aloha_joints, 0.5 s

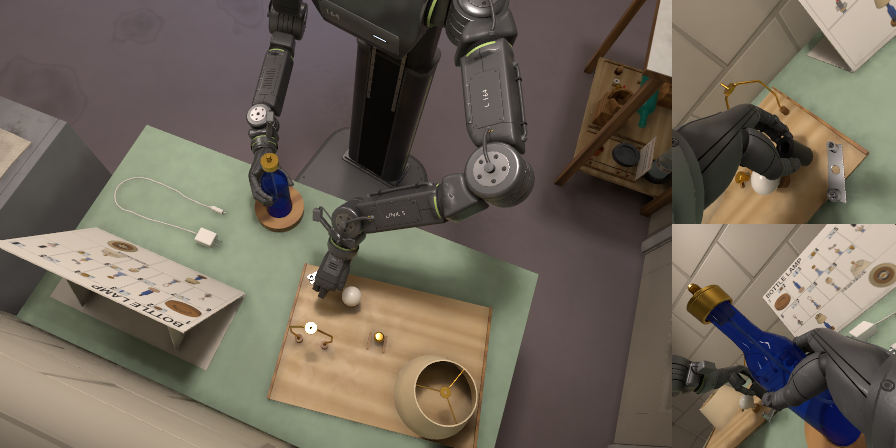R joints -12 11 -22 101 108 -17 -15, 435 -1 133, 24 97 -3, 97 -24 0, 47, tips 13 7 105, 18 67 105, 3 67 105, -10 69 103, -23 76 91. L joints 83 41 -123 99 30 -51 101, 539 204 80, -1 0 -100, -99 -15 1, 23, tips 13 -21 104, 21 -57 105, 5 -56 106, -8 -36 47, -18 -35 43. Torso joints 783. Base. Camera 789 371 1126, -33 -20 -92, -56 83 2
[1.448, 0.722, -2.155, 1.723, 0.529, -0.893, 1.763, 0.28, 0.013, -0.021, 0.104, 0.021, -0.057, 0.105, 0.005, -0.056, 0.106, -0.008, -0.036, 0.047, -0.018, -0.035, 0.043, -0.215, 0.200, -0.378, 1.757, 1.893, -0.288, -0.261, 0.59, 0.013, 0.007, 0.105, 0.018, 0.067, 0.105, 0.003, 0.067, 0.105, -0.010, 0.069, 0.103, -0.023, 0.076, 0.091, 0.783, 0.000, 0.000, 0.000]

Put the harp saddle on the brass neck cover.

[1.389, 0.588, -2.152, 1.460, 0.587, -0.767, 1.723, 0.10, 0.015, -0.042, 0.098, 0.019, -0.045, 0.102, 0.005, -0.046, 0.102, -0.008, -0.036, 0.047, -0.018, -0.034, 0.044, -0.218, 0.195, -0.372, 1.755, 1.898, -0.296, -0.269, 0.41, 0.011, 0.037, 0.101, 0.017, 0.049, 0.102, 0.004, 0.055, 0.102, -0.010, 0.062, 0.102, -0.023, 0.074, 0.092, 0.784, 0.000, 0.000, 0.000]
